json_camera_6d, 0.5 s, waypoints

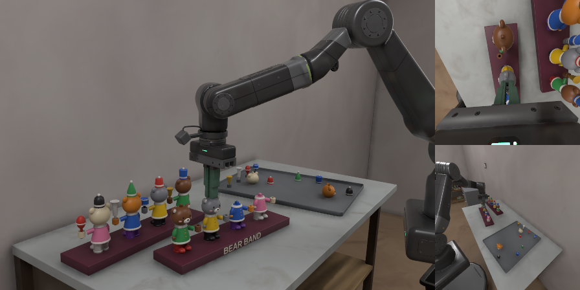R -15 114 993, -2 98 20, -72 -16 68, 5. Base. Camera 458, 2 -98 -21
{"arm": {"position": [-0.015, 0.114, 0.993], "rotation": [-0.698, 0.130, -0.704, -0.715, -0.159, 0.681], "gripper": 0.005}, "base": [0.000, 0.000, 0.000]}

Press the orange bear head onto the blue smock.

{"arm": {"position": [-0.014, 0.112, 0.992], "rotation": [-0.698, 0.131, -0.704, -0.715, -0.159, 0.681], "gripper": 0.020}, "base": [0.000, 0.000, 0.000]}
